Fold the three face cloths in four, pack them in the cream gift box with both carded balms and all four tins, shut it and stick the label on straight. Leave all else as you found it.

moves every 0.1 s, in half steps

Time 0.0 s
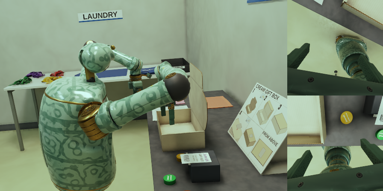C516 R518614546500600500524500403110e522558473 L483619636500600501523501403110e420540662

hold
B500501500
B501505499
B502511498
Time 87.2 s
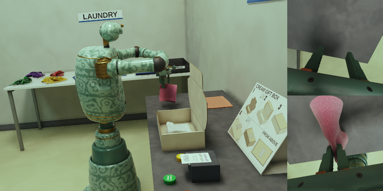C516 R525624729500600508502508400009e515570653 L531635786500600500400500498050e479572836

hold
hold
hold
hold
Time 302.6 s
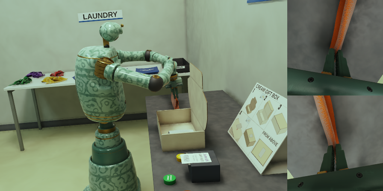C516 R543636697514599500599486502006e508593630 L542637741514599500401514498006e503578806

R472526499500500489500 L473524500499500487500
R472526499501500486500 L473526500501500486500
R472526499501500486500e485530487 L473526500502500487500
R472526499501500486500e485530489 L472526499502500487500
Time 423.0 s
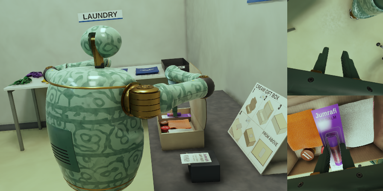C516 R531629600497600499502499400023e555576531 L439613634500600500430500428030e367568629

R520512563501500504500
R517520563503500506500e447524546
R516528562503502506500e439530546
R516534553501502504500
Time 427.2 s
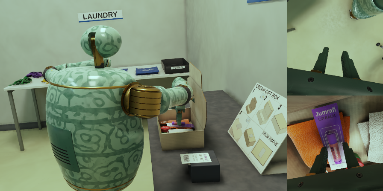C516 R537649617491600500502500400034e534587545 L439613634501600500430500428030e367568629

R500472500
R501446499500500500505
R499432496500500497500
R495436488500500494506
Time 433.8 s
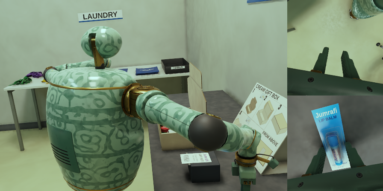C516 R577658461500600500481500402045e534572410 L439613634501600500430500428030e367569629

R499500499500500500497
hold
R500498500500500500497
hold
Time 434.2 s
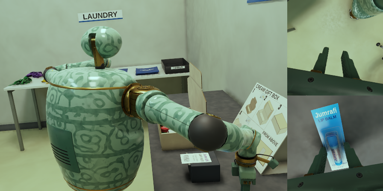C516 R577658461500600500481500402039e534572410 L439613634501600500430500428030e367569629

R500500500500500500497
hold
R499500499500500500497
hold
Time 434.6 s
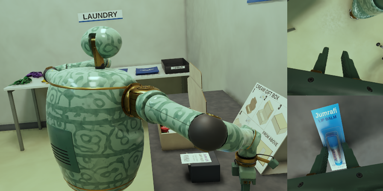C516 R577658461500600500481500402033e534572410 L439613634501600500430500428030e367569629

R500498500500500500497
hold
R500500500500500500497
hold
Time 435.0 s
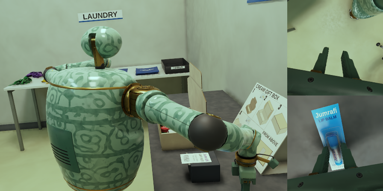C516 R577658461500600500481500402027e534572410 L439613634501600500430500428030e367569629

R500500500500500500497
hold
R500498500500500500497
hold
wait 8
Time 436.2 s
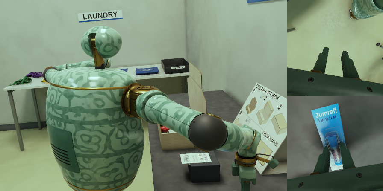C516 R577658461500600500481500402023e534572410 L439613634501600500430500428030e367569629

R499472501
R499446501
R499434501499498499500
R499436501499496499500e485494492
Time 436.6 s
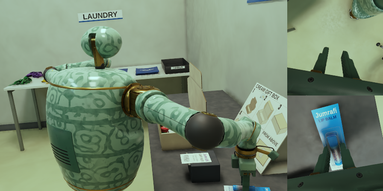C516 R577649461500600500481500402023e531570409 L439613634501600500430500428030e367569629

R498440507500486500500e489498494
R498442513500474500500e496498498
R496444520499466501500e504498502
R496448528499464501500
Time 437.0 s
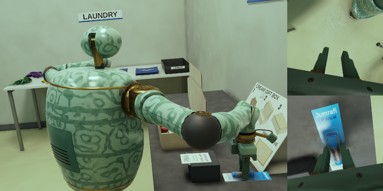C516 R576637463501600500497500400023e530570408 L439614634500600500430500428030e367568629

R496452537500466500500
R494460541500468500500
R494470544501470501500
R492478545500472503500
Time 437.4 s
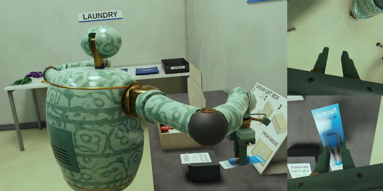C516 R575628472501600500521500402023e535569411 L439613634501600500430500428030e367568629

R493486542499474501500
R493492539500478500500
R496496525
R498498510500496500500
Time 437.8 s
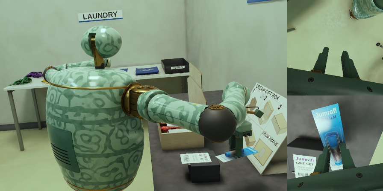C516 R574626480500600500535500406023e541569415 L439613634500600500430500428030e367568629

hold
hold
B500502498
B501508491
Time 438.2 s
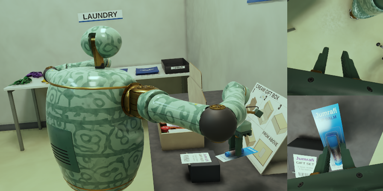C516 R574626480500600499536499407023e541569415 L439613634500600500430500429030e367568629

B503517480
B505526469
B507534460
B509541451
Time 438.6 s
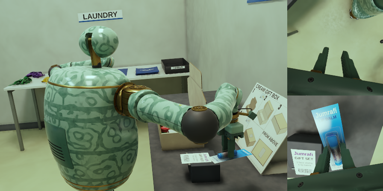C516 R565626477500600500528499404023e527569415 L444613642500600500424500434030e372568643

B511548443
B513553436
B514557432
B514561428
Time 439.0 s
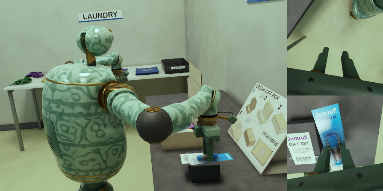C516 R546626475500600499510499400023e498569421 L456613659501600500414500449030e386568673

B515563425
B515563424
B515563425
B514560428
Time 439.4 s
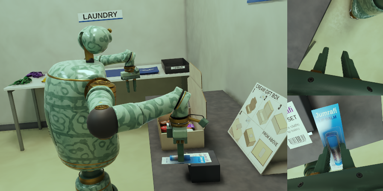C516 R522626477500600499488499401023e463569434 L475613676500600500405500470030e410568705

B514557432
B512553437
B511548443
B509541451
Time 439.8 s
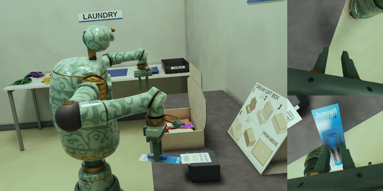C516 R503626482500600499469499405023e437569452 L494613687500600500401500488030e435568728

B507534460
B505525470
B503517480
B501508491
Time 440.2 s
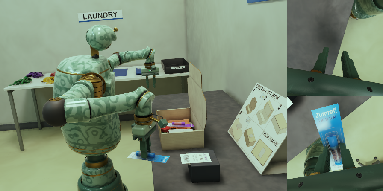C516 R493626487500600499460499408023e425569462 L504614691500600499400500497030e449568737

hold
hold
hold
hold
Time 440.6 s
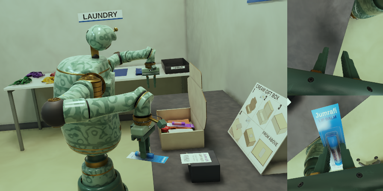C516 R493626486500600499460499408023e424569463 L504613691500600500400500498030e450568737

R520500522500496500500
R541500544500492500500
R552500553500488500500
R551500556500488500500
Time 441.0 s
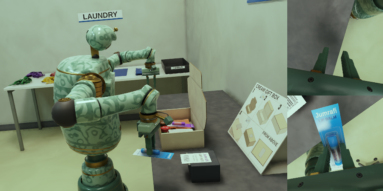C516 R500626494500600499465499406023e435570462 L505613691500600500400500498030e450568737

R547500560500488500500
R547500563501488499500
R545502567501486499500
R542502573501486499500
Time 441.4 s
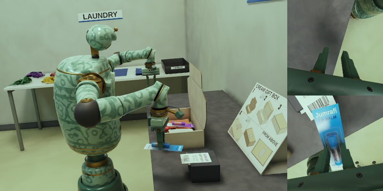C516 R510626507500600500474500404023e452572463 L504613691500600500400500498030e450568737

R536500578500486500500
R533500583500486500500
R527502589501488499500e583504537
R523502596501488499500e585500542
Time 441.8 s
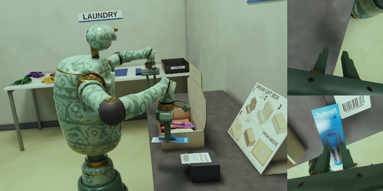C516 R517627525499600500483500401023e470574469 L505613691500600500400500498030e450568737

R520500601501488499500
R520500607500486500500
R518500611501486499500
R515502614501486499500
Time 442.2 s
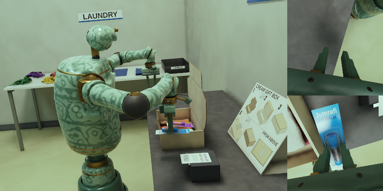C516 R522627547500600500493500400023e490574482 L505613691500600500400500498030e450569738

R515502614501486499500
R517500613500488500500
R517500613500492500500
R518502611e552506601
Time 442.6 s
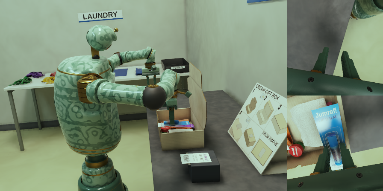C516 R525627571499600499501499400023e505573502 L505613691500600500400500498030e450569738

R517502607503500500500
R515502605
R516502600501500501500
R516500597
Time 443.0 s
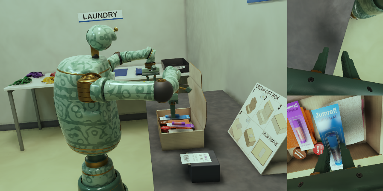C516 R529628594498600499502499400023e513574523 L505613691500600500400500498030e450568737

R516500591501500501500e512508590
R515502587
R514504580
R514504574501500501500
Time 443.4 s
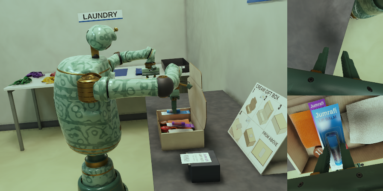C516 R532629612497600499502499400023e515574542 L505613691500600500400500498030e450568737

R513510570503500503500
R511518566501500504500
R512528560501500507500
R511532553501500507500
